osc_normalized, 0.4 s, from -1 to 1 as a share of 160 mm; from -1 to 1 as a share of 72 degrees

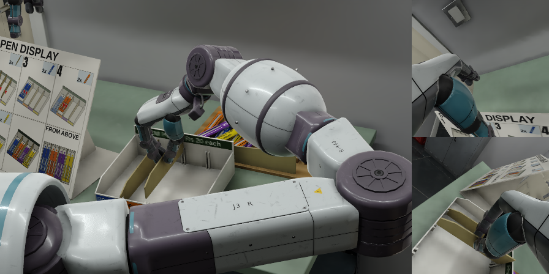R 596 -306 87, 11 1 -99, 26 96 4, 0, tips 21 48 153, 30 67 154, 6 66 154. L 783 6 321, 0 0 -100, -100 0 0, 119, tips 22 14 152, 30 -130 154, 6 -130 154. Base. Camera -589 -543 852, 85 10 -52, 9 -99 -5

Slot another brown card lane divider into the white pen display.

[0.005, -0.004, -0.042, -0.002, 0.010, 0.000, 0.99, 0.000, 0.000, 0.000, 0.000, 0.000, 0.000, 0.000, 0.000, 0.000, 0.000, 0.000, 0.000, 0.000, 0.000, 0.000, -1.00, 0.000, 0.000, 0.000, 0.000, 0.000, 0.000, 0.000, 0.000, 0.000, 0.000, 0.000, 0.000]
